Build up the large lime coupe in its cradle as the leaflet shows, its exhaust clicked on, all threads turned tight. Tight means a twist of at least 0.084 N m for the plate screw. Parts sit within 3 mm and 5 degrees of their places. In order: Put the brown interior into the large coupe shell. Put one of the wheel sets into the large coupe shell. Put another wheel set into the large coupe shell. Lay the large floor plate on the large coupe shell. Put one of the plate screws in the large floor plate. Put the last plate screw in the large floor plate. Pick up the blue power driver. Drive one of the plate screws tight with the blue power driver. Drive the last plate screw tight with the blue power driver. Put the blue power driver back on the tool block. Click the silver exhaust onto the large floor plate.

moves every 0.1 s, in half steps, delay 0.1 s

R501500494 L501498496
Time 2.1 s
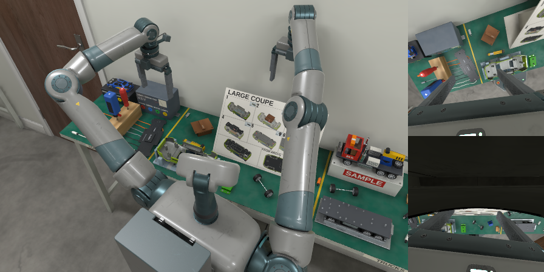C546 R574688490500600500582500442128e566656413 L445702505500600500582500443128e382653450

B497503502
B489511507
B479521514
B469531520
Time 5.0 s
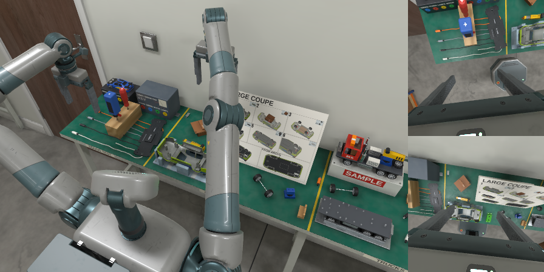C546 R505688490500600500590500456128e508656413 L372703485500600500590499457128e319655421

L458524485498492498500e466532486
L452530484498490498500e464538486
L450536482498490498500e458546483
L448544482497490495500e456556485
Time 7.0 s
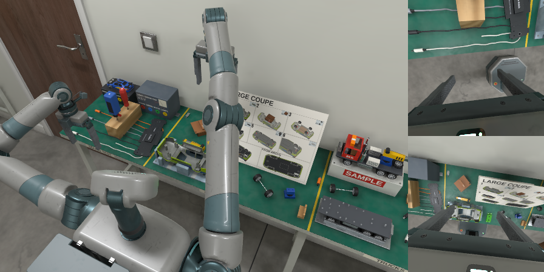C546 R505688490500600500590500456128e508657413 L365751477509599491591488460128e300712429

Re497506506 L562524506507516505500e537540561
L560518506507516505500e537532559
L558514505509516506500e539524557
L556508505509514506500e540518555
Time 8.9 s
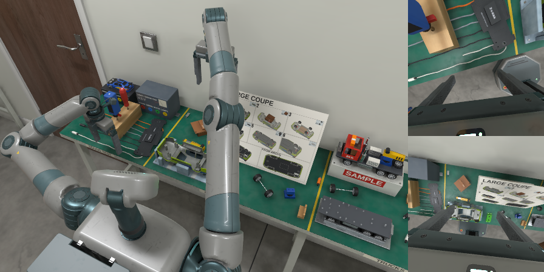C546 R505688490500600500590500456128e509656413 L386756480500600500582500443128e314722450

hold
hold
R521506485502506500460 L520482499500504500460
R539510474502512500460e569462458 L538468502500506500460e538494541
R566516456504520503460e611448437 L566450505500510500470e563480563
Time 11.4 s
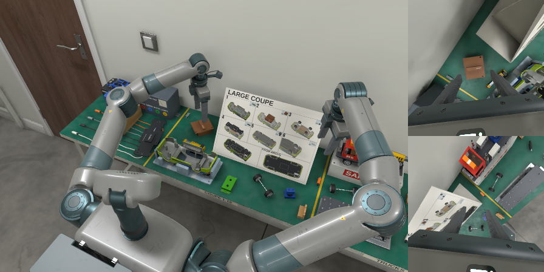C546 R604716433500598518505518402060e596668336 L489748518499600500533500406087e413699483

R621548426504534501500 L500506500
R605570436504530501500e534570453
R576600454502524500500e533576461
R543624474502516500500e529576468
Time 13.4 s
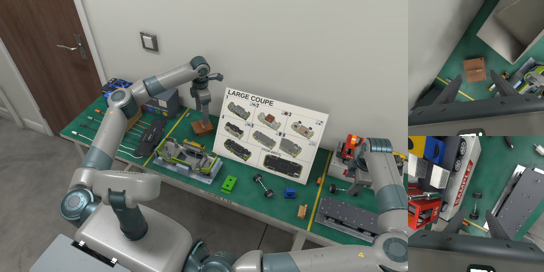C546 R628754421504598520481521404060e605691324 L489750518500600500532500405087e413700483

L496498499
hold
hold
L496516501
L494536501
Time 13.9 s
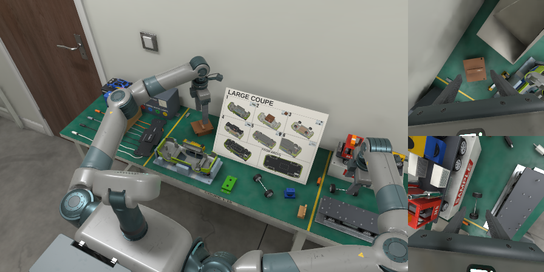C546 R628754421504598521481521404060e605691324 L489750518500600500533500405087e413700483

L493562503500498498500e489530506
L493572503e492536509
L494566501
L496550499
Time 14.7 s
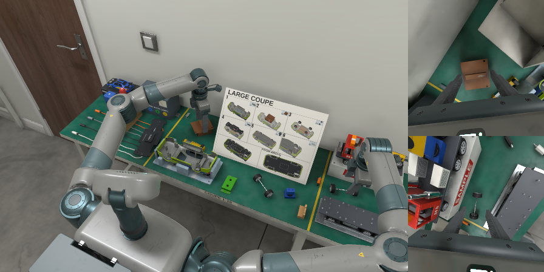C546 R628754421504598521481521404060e605691324 L488765519500600500533500406087e410707485

L496498499
hold
L496498499500500500470
hold
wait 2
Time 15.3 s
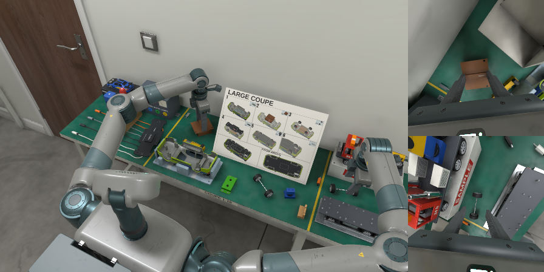C546 R628754421504598521481521404060e605691324 L488765519500600500533500406063e410707485

hold
L498498500500500500493
L498498500500500500504
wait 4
L497472495500504500500
L495446491500512500500
L492420476500532500500
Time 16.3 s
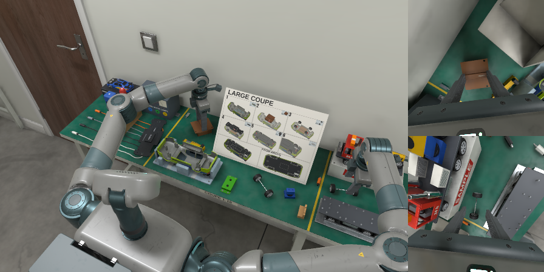C546 R628754421504598520481521404060e605691324 L488764519500600500532500405063e410707485

L487410457500552500500
L481412444500568500500
L478414438500576500500e477456494
L478420438500580500500e475448492
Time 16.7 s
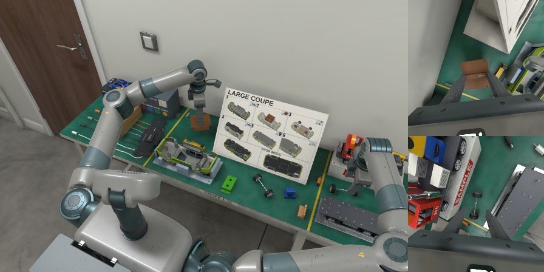C546 R628754421504598521481521404060e605691324 L486748511500600500499500400063e406699484

L480424438500582500500e478440488
L481432440500582500500e480446489
L481444440498580500500e480444487
L479454440498580500500e480456489
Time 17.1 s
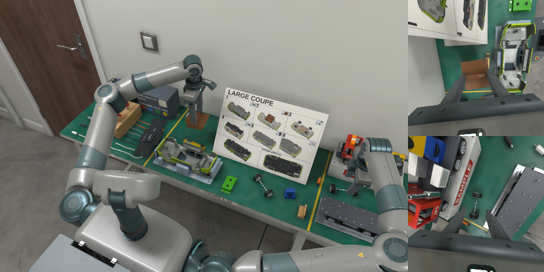C546 R628754421504598520481521404060e605691324 L483737501500600501455501411063e402690482

L480464438498580502500e479468491
L476474433500582500500e478486497
L477482431500582500500e477478494
L477490431500582500500e474484496
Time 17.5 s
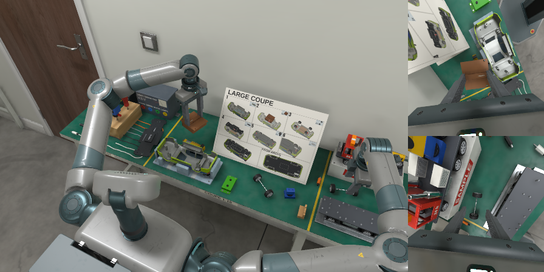C546 R628754421504598520481521404060e605691324 L480733492500600501424500435063e399686481

L478494434500582500500e480488497
L478498434498580500500e484502501
L480500434498580500500
L480508434498580500500
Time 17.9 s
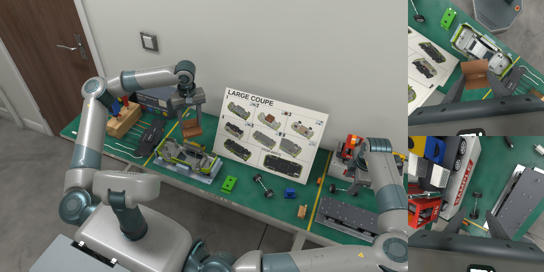C546 R628754421504598520481521404060e605691324 L477732480500600501402501482063e394684481

L478516436500582502500
L478530436500582500500
L478546438500578500500e492536511
L483560453498560500500e492540511
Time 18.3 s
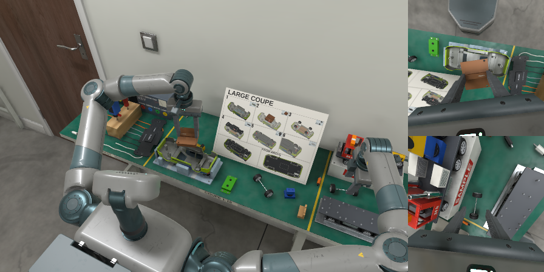C546 R628754421504598521481521404060e605691324 L474736470500600501404500527063e392688482

L489564468498542500500
L494548485
hold
L496508497500502500500
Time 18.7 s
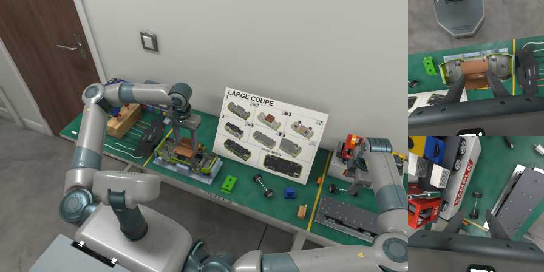C546 R628754421504598520481521404060e605692324 L473745466500600500410500544063e391693483

hold
hold
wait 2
L496520501
L495542503
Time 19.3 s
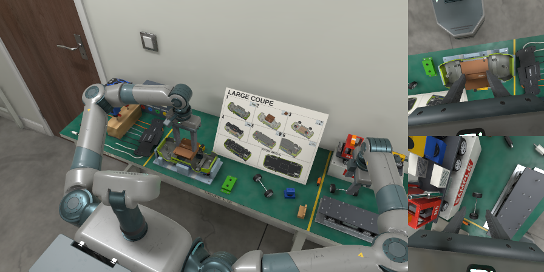C546 R628754421504598521481521404060e605691324 L473745466500600500410500544063e391694483

L495556503
L495554503
L498542500
L498530498
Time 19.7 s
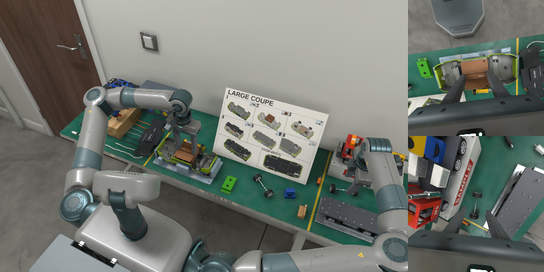C546 R628754421504598520481521404060e605691324 L473753467500600500410500544063e390698484

L498516498
hold
hold
hold
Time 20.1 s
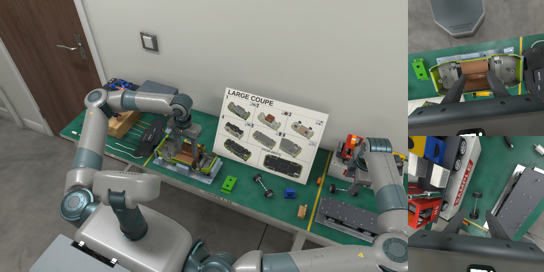C546 R628754421504598521481521404060e605691324 L473757467500600500410500544063e390700485

hold
R499516504500502500460
R499538508
R500564514e509534520
R501576516e509536522
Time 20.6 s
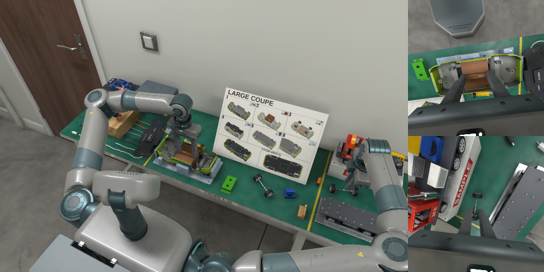C546 R628757422504598520480521404020e606692325 L473757467500600500410500544063e390700485

R502570514
R500554510
R499530506
hold
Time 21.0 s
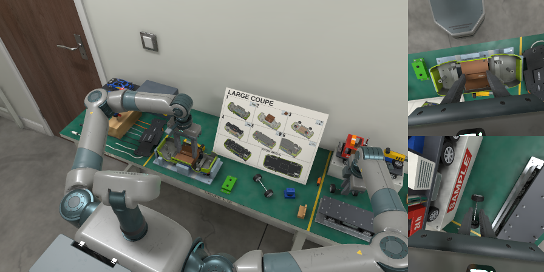C546 R628769424504598520480521404020e607697327 L473757467500600500410500544063e390700485

hold
hold
R498498500
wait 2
R496498499500500498480
hold
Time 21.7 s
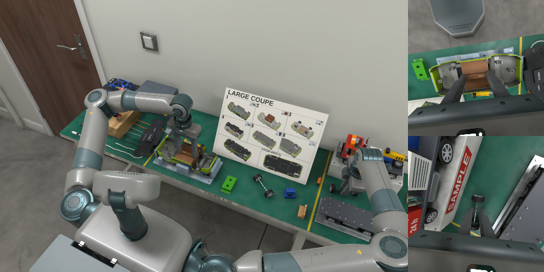C546 R628770425504598520480521404020e607698328 L473757467500600500410500544063e390700485

hold
R498496500500500500500
hold
hold
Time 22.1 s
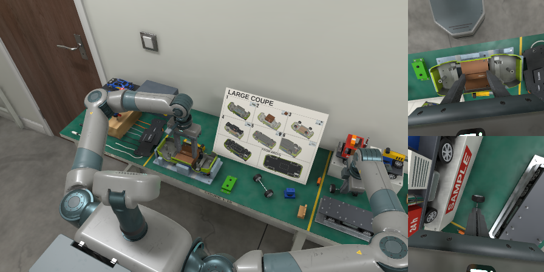C546 R628770425504598520480521404001e607698328 L473757467500600500410500544063e390700485

hold
L498500500500500498511
hold
hold
L498498500500500500500
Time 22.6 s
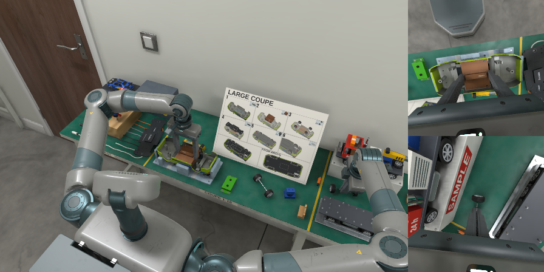C546 R628770425504598520480521404001e607698328 L473757467500600500410500544074e390701485

L498494500
L498476500
L496454499
L493434503500496500500e499460492
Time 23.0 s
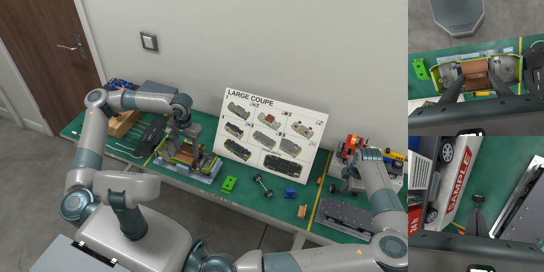C546 R628770425504598520480521404001e607698328 L473754467500600500410500544074e390699485

L487428508500488500500
L470444522500468500500
L452468537500450500500
L437488549500434500500
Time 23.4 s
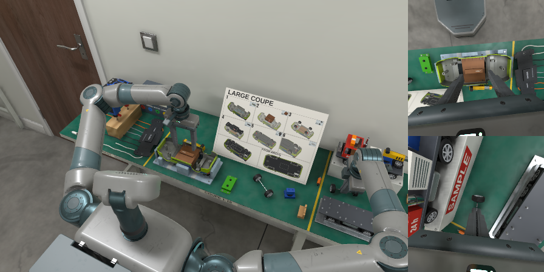C546 R628770425504598521480521404001e607698328 L469745470500600500405500531074e387693483

L430496556500428500500
L428498555500424500500e429500491
L428498555500424500500e429500489
R498498498 L428498555500424500500e431500487
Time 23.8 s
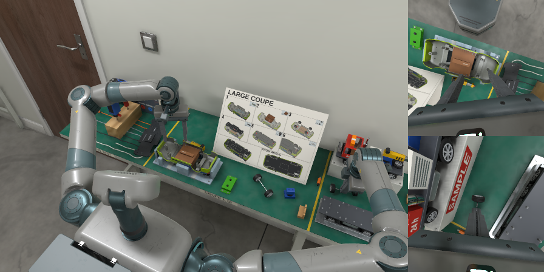C546 R628770425504598520480521404001e607698328 L460744478500600500400500496074e378694482

L430498556500424500500e435502486
L430498558502424500500
L430498558502424500500
L428500557502424500500
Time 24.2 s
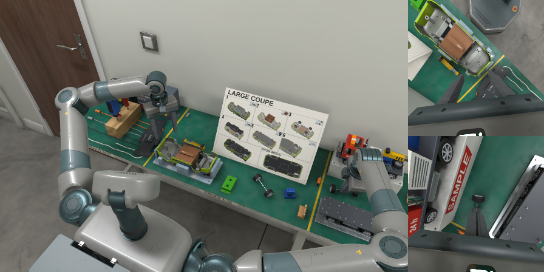C546 R628770425504598520480521404001e607698327 L449744487501600500411500454074e366694480

L428500555500424500500
L428500555500424502500
L428500555500424502500e456504485
L430514556500426500500e456508485
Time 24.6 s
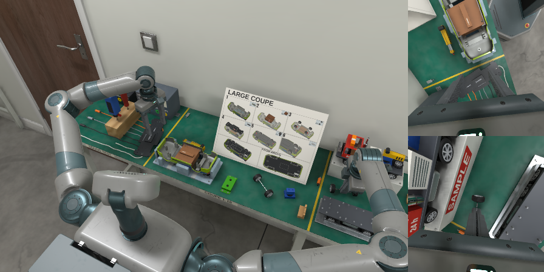C546 R628770425504598520480521404001e607698327 L436745497500600500443500418074e355695476

L435532552500432500500e454516484
L451550539500450500500
L468558521500468500500
L487544508
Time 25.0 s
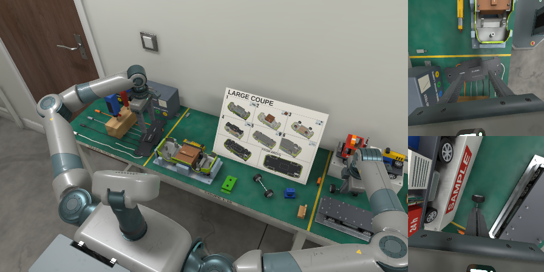C546 R628770425504598520480521404001e607698328 L428750504500600499469499405074e350697474

L494526501502494500500
L498508498
hold
hold
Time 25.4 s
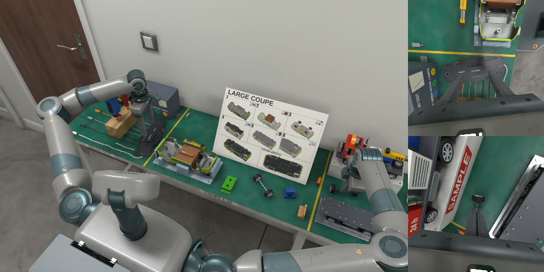C546 R628770425504598520480521404001e607698328 L427755504500600500474500404074e348700474

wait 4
R498494498
R495472493
R489448492500498500500
R462422500498492498500
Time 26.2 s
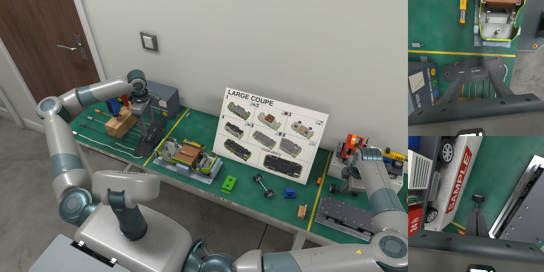C546 R628769424504598520480521404001e607698327 L427755504500600500474500404074e348700474

R431406511496486497500
R403396525496480497500e485446528
R390394531494478497500
R383396532494476497500
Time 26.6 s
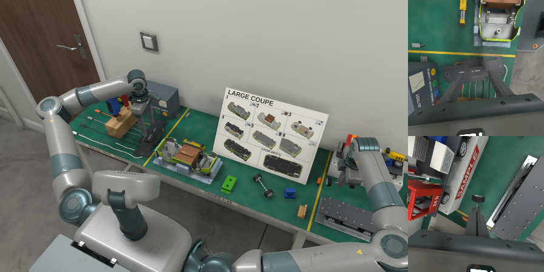C546 R618754426504598520488520403001e605690329 L427755504500600500474500404074e348700474

R381398534494474497500
R375406537494472497500e473434556
R370418540494470497500
R360442542494470497500
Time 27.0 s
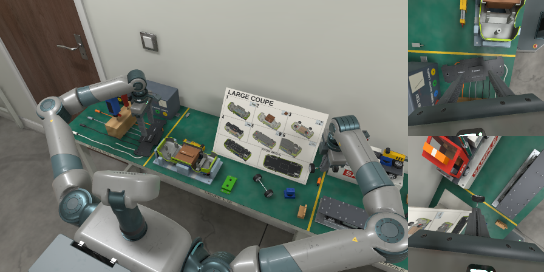C546 R598738432504598517503517401001e601679337 L427754504500600500474500404074e348700474

R353464543494468497500
R349486545494468499500e465458581
R347494544494466499500e460460587
R345498544494466499500e455462592
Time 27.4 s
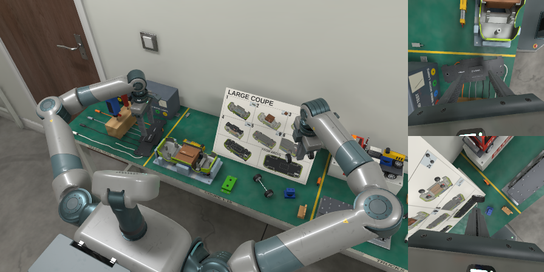C546 R578732438503599515518514403001e597674346 L427755504500600500474500404074e348700474

R345498544496466499500e452468598
R345498546496466499500e445470601
R347500546496468499500e439472604
R347500546494466499500e430474606
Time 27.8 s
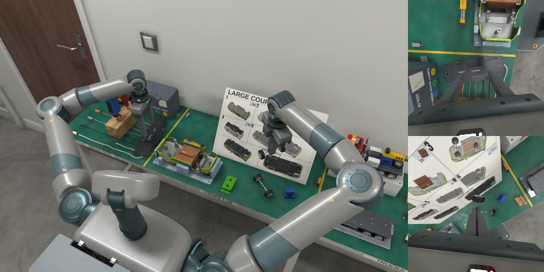C546 R550732447502599512539510408001e586666365 L427755504500600500474500404074e348700474

R347500544494466499500e424476607
R347498544494466499500e418482608
R347498544496466499500e412486605
R347498544496466499500e406492604
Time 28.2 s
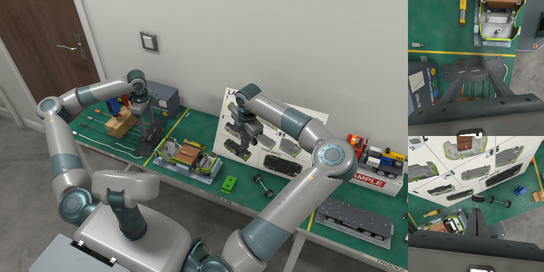C546 R528732454501600509553507416001e577663378 L427755505500600500474500404074e348700474

R347500544496466499500e400496604
R347500544496466499500e393500600
R349498545496468499500e387504595
R349498545496468499500e380510592
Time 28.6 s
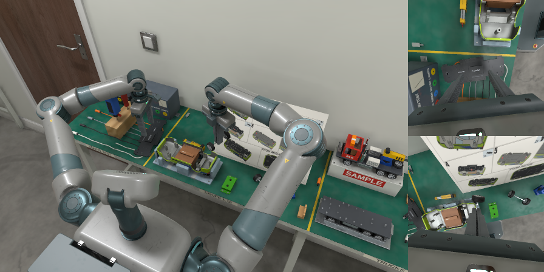C546 R500732462501600505570503429001e556661398 L427755505500600500474500404074e348700474

R349500545494468499500e375516587
R349510543496466499500e371522583
R353522543496468499500e370532578
R364548539496470501500e381546572
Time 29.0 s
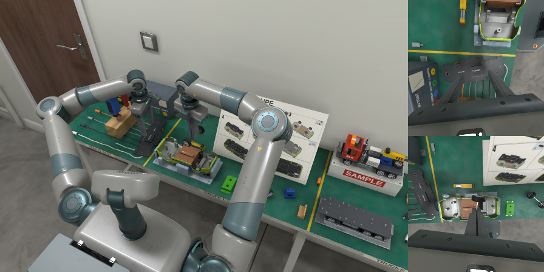C546 R479733469501600502581501441001e540662409 L427755505500600500474500404074e348700474

R381570534498474502500
R419582524498482502500
R455576513
R483552503
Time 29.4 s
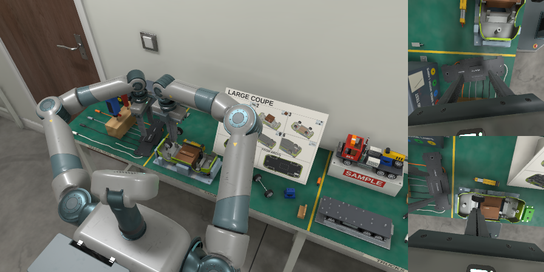C546 R457744475501600500589499454001e521672420 L426755505500600500474500404074e348700474

R496526497502498500500
R499508496
hold
hold
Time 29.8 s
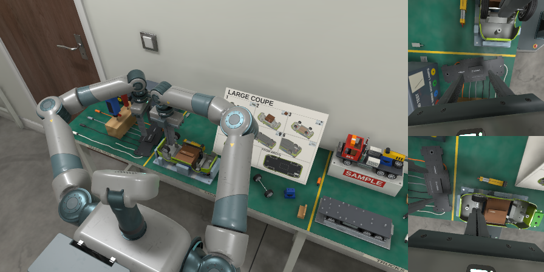C546 R456749475501600500590499456001e521673421 L427755504500600500474500404074e348700474

hold
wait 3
R505498497 L503496496
L505496497
hold
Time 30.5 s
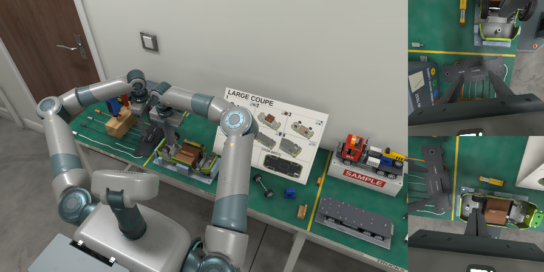C546 R456749475501600500590499456001e521673421 L427755504500600500474500404074e348700474

R503498496
hold
L500498498
hold
R501500496
R503504494
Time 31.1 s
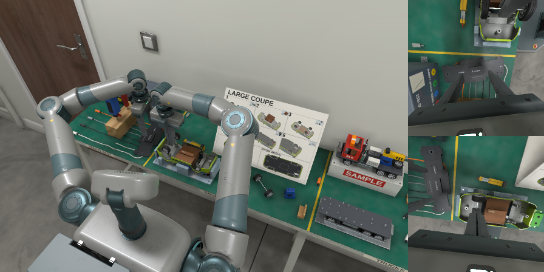C546 R457749475501600500590499456001e522673421 L427755504500600500474500404074e348700474

R503508494
R503510494
R503514496
R501520496
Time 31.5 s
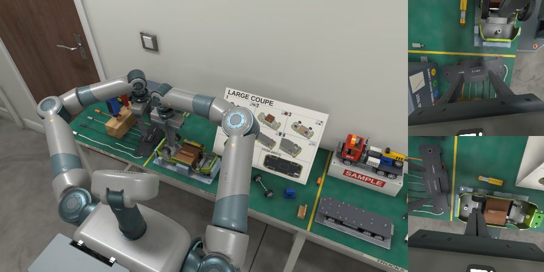C546 R457751475501600500590499456001e522674421 L427755504500600500474500404074e348700474

R500526498
R500530498
R500530498
R501528496
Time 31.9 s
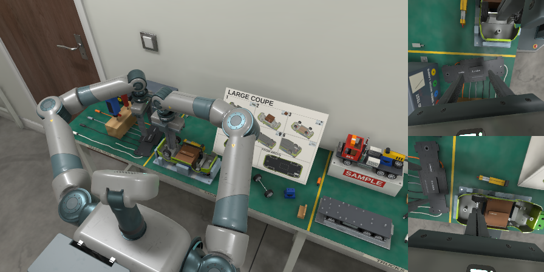C546 R457756475501600500590499456001e523677422 L427755504500600500474500404074e348700474

R501522496
hold
hold
R502500498
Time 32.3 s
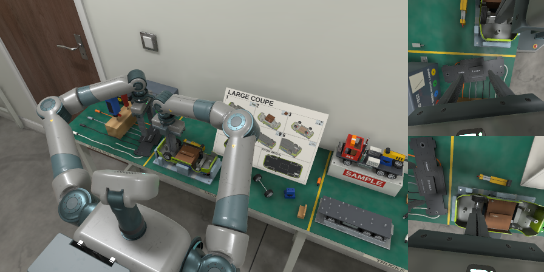C546 R457759475501600500590499456001e523678423 L427755504500600500474500404074e348700474

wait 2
R500500498500500500523
hold
R500500498
hold
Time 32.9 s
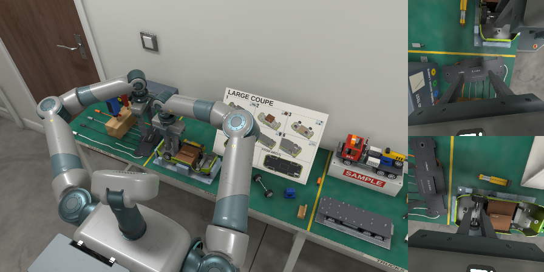C546 R457759475501600500590499456024e523678423 L427755505500600500474500404074e348700474

R501488496
R501468496
R503444496e494472489
R505426497502498500500
